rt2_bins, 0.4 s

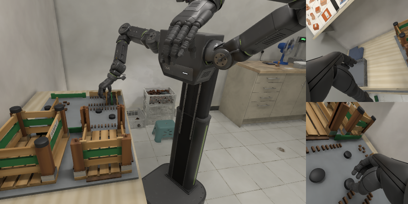R 321 -366 122, 0 0 -100, 99 -11 0, 16, tips 12 25 105, 20 54 105, 5 54 105, -9 34 56, -18 33 50. L 491 287 499, 0 0 -100, -100 0 0, 81, tips 13 10 103, 18 -89 104, 3 -90 105, -11 -90 102, -24 -88 86. Base. Camera 813 531 570, -65 -64 -42, -72 69 7

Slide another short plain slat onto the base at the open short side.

0 90 65 114 128 128 85 202 128 128 128 128 128 128 128 128 128 128 128 128 128 128 128 128 128 128 128 128 128 0 128 128 128 128 128 128 128 128 128 128 128 128 128 128 128 128 128 128
